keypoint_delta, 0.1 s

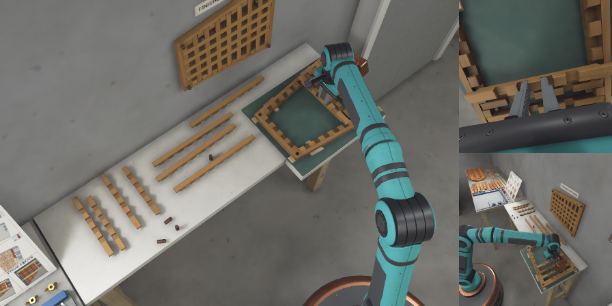R 315 1358 920, -1 100 2, -61 -2 79, 20. Camera 1419, -1 89 46, 100 1 0

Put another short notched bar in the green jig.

R500502499487500517511501485
